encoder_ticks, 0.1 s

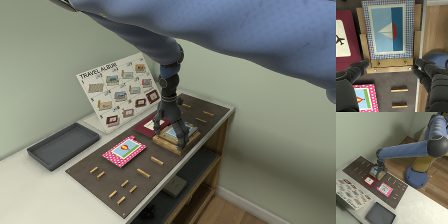R joints 102 7 121 104 56 5 8, 562 -686 47, -1 1 -100, -89 45 1, 119, tips 0 -72 176, 15 69 178, -15 70 178. Torso joints 745. Base. Camera 358 16 633, 24 -81 -53, -96 -29 0
3212,2124,3424,3236,2685,2102,2137,119,0,-72,176,15,69,178,-15,70,178,745,0,0,2048

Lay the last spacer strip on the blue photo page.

3221,2120,3416,3240,2690,2110,2136,119,0,-72,176,15,70,178,-15,70,178,745,0,0,2048
